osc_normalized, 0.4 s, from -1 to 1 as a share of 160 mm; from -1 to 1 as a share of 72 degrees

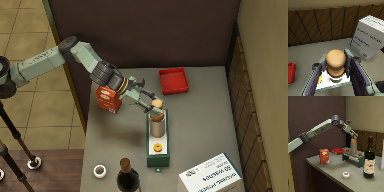R 812 -444 279, 70 -39 -60, -49 -87 0, 39. Base. Camera 566 -1225 1442, 15 58 -80, 95 -30 -4

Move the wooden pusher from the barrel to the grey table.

[0.000, -0.001, 0.408, 0.000, 0.000, 0.000, 1.00, 0.000, 0.000, 0.000]
